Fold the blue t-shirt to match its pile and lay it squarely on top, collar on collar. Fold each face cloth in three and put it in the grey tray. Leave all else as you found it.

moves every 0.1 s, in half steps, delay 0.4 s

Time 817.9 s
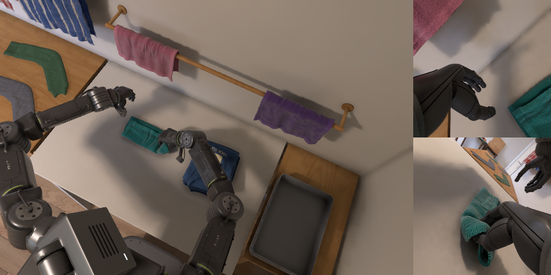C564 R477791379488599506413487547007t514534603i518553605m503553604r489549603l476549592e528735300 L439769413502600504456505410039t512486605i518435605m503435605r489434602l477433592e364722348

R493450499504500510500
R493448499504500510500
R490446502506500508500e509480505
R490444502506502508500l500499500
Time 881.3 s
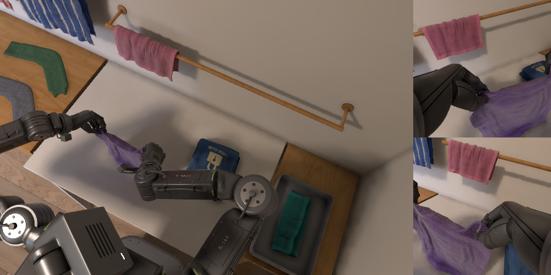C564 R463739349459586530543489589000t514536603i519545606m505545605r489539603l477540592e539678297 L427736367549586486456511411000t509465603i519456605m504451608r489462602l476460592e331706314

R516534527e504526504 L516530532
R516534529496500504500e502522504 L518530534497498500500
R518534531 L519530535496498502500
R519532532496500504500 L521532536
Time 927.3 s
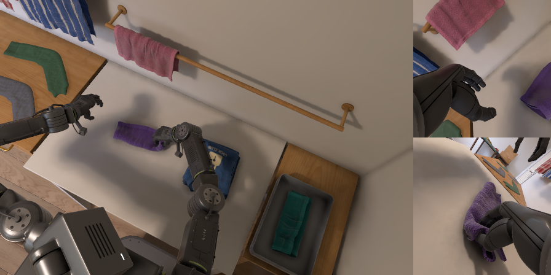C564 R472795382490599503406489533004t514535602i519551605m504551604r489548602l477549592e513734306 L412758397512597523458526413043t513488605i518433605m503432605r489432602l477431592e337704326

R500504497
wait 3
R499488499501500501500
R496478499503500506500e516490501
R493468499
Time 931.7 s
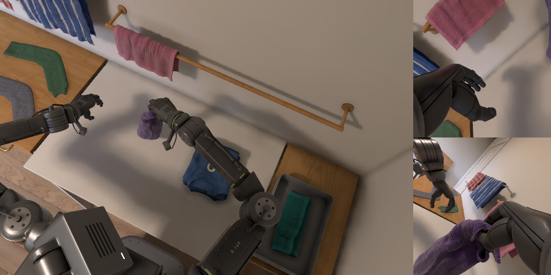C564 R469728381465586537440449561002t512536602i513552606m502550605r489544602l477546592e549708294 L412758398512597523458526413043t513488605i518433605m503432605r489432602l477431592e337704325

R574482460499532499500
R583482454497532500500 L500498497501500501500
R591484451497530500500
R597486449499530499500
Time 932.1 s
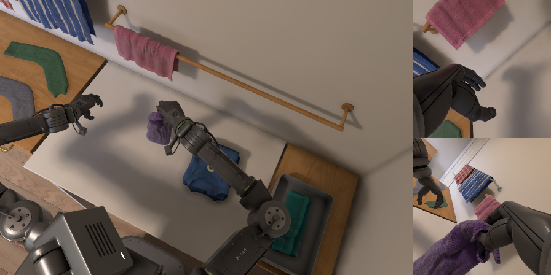C564 R478723376471585544453447571002t512536602i513552605m502550605r489544603l477546592e554708288 L412758398512597523458526413043t513488605i518433605m503432605r489432602l477431592e337704325

R601488447499530499500
R602488446499532499500e539492416
R604490444497532500500i503480492e534488416
R606492444497532500500e531486410
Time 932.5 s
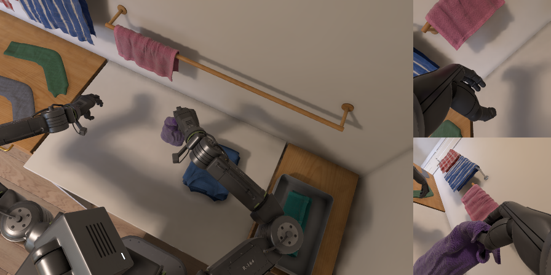C564 R492720369480585548467448579002t511536602i513552605m502550605r489544603l477546592e562709278 L412758398511596524457526413043t513488605i518433605m503432605r489432602l477431592e337704325

R605494446497530500500
R602494446499530499500
R597496449499530499500
R592496450499530499500
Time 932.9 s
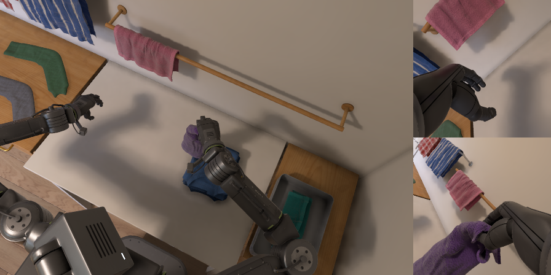C564 R510718361489586550482448584002t511536602i514551605m502550606r489544603l477546592e569708264 L412758398511596524457526413043t513488605i518433605m503432605r489432602l477431592e337704325

R588498454497526500500
R585498457497520500500
R585500460497516500500
R585500460497514500500
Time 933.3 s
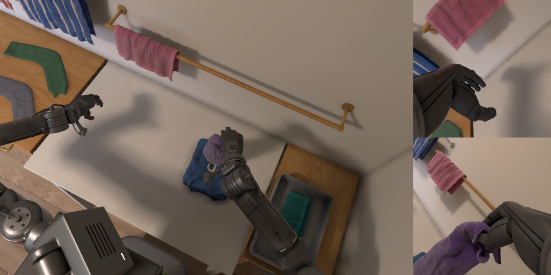C564 R528717352498586551498449586002t510536602i514551605m502550606r489544603l477546592e572706249 L412759398511597524457526413043t513488605i518433605m503432605r489432602l477431592e337703326

R586500463497512500500
R584500464497512500500
R586502466497514500500
R584502467497514500500
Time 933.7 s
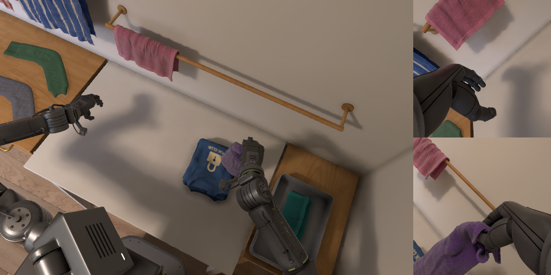C564 R541717345504587550509450586002t510536602i514551605m502550606r489544603l477546592e573705236 L412758398511596524457526413043t513488605i518433605m503432605r489432602l477431592e337703326

R586504469497514500500
R584504470497514500500t507526486
R586504471497514500500
R584506473497512500500m501491496
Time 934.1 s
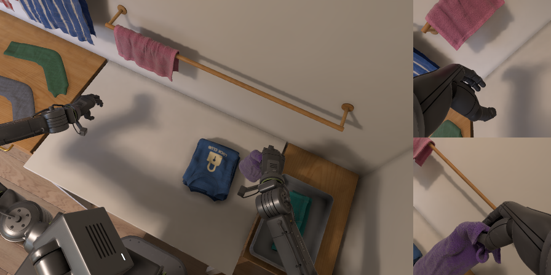C564 R558717338508588547516452586002t510536602i514551605m502550606r489545603l477546592e572703226 L412758397511596524457526413043t513488605i518433605m503432605r489432602l477431592e337703326

R584506473497512500500i503480492
R583508474497514500500r500499499
R584508476497514500500m501490495l500499500
R583510477497514500500
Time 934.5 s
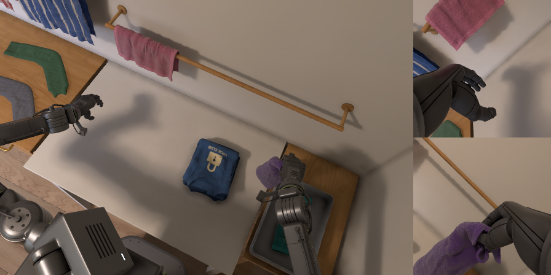C564 R574718333512589545523453585002t510536602i514551605m502550606r489545603l477546592e571702220 L412758397511596524457526413043t513488605i518433605m503432605r489432602l477431592e337703326

R583510477497514500500
R583510477497514500500r500499500
R582512479497512500500
R577512480497512500500
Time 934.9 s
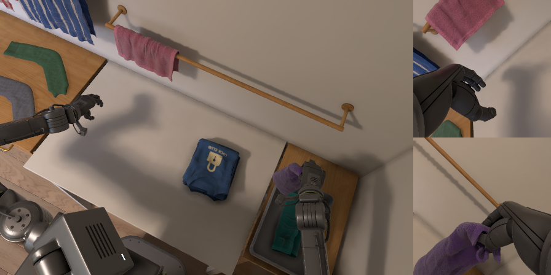C564 R589720329515589542530455584002t509536603i513550605m502550606r489544602l477545592e570702217 L413758397511596524457526413043t513488605i518433605m503432605r489432602l477431592e337703326

R553508485
hold
R506500497
R499498499
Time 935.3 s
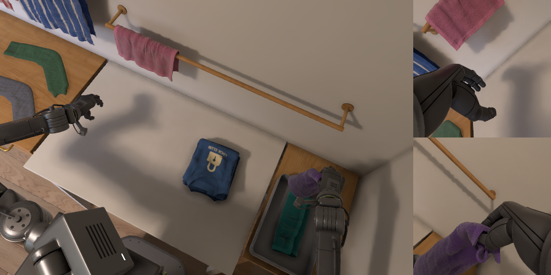C564 R602722326517590540536457583002t509536603i514550605m502550606r489544602l477545592e570702217 L413758397511596524457526413043t513488605i518433605m503432605r489432602l477431592e337703326

hold
hold
hold
hold
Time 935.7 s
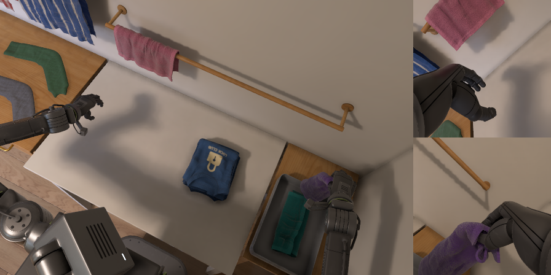C564 R610723324518591538539458582002t509535603i514550605m502550606r489544602l477545592e570702217 L413758397511596524457526413043t513488605i518433605m503432605r489432602l477431592e337703326

R497498500
hold
hold
hold
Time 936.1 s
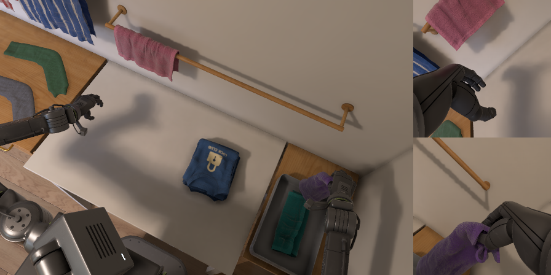C564 R610723324518591538539458582002t509535603i514550605m502550606r489544602l477545592e570702217 L413758397511596524457526413043t513488605i518433605m503432605r489432602l477431592e337703326

hold
hold
hold
hold
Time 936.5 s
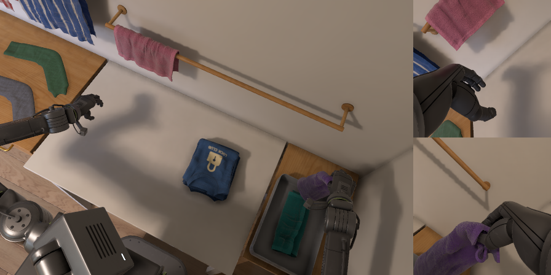C564 R610723324518591538539458582002t509535603i514550605m502550606r489544602l477545592e570702217 L413758397511596524457526413043t513488605i518433605m503432605r489432602l477431592e337703326

hold
hold
hold
hold
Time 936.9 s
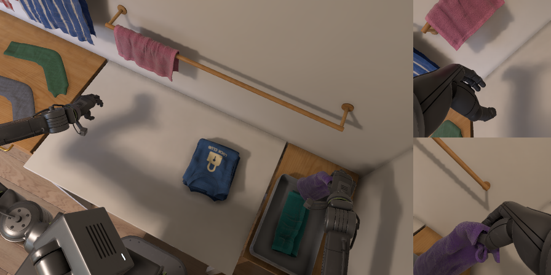C564 R610723324518591538539458582002t509535603i514550605m502550606r489544602l477545592e570702217 L413758397511596524457526413043t513488605i518433605m503432605r489432602l477431592e337703326

hold
hold
hold
hold
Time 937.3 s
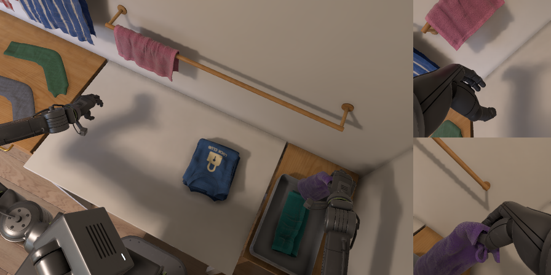C564 R610723324518591538539458582002t509535603i514550605m502550606r489544602l477545592e570702217 L413758397511596524457526413043t513488605i518433605m503432605r489432602l477431592e337703326

hold
hold
hold
R501514501
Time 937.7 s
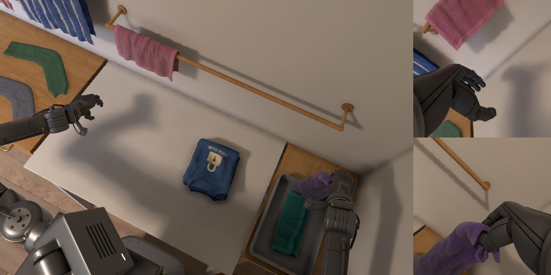C564 R610723324518591538539458582002t509535603i514550605m502550606r489544602l477545592e570702217 L413758397511596524457526413043t513488605i518433605m503432605r489432602l477431592e337703326

R504532507500502500500
R507544510
R507546510
R506542506
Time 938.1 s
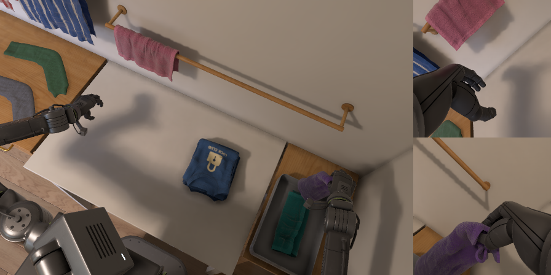C564 R610723324518591538539458582002t509535603i514550605m502550606r489544602l477545592e570702217 L413758397511596524457526413043t513488605i518433605m503432605r489432602l477431592e337703326

R503540503
R501536501
R500534500
R500532500
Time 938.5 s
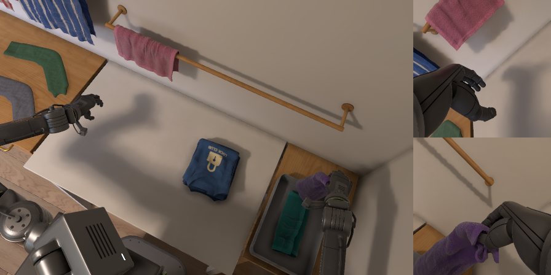C564 R611729326519591538540458581002t509535603i514550605m502550606r489544602l477545592e571704219 L413758397511596524457526413043t513488605i518433605m503432605r489432602l477431592e337703326

R499528499
R498524496
R497520492
R494518486
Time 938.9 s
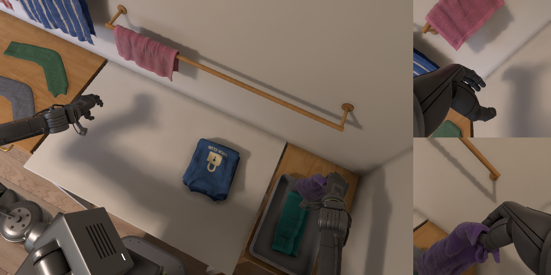C564 R612737327519591538540458581002t509535603i514550605m502550606r489544602l477545592e571705220 L413758397511596524457526413043t513488605i518433605m503432605r489432602l477431592e337703326

R490516482
R487516479
R487514476
R487516473
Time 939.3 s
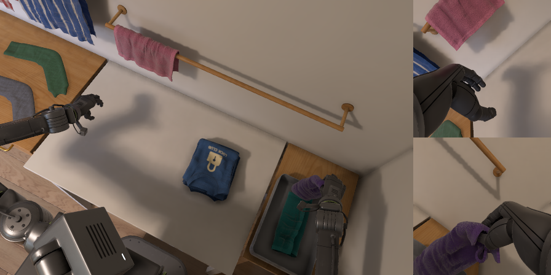C564 R612741326519591538540458581002t509535603i514550605m502550606r489544602l477545592e571706220 L413758398511596524457526413043t513488605i518433605m503432605r489432602l477431592e337703326

R487516473
R485518472499500501500
R485518472
R484520471497500503500
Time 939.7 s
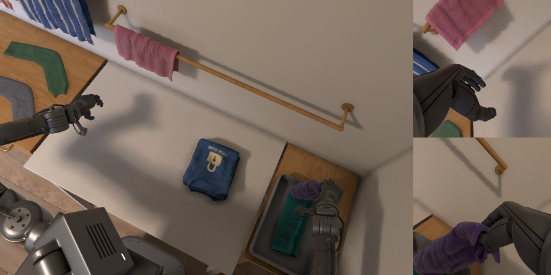C564 R610744323519591538540458581002t509535603i514550605m502550606r489544602l477545592e570705217 L413758397511596524457526413043t513488605i518433605m503432605r489432602l477431592e337703326

R484520468
R481522465497500503500
R482522464496500502500
R482522464e491494478
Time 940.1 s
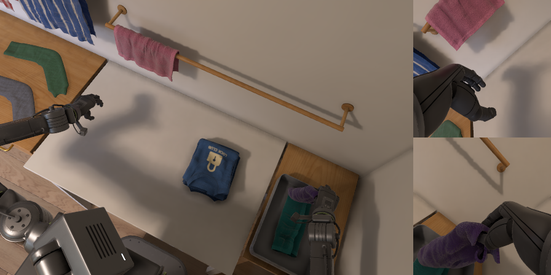C564 R609747319519591538540458581002t509535603i514550605m502550606r489544602l477545592e569704213 L413758397511596524457526413043t513488605i518433605m503432605r489432602l477431592e337703326

R481522465e490498476 Le500504500
R481524465497500503500
R482522466497500503500
R484526468494500503500
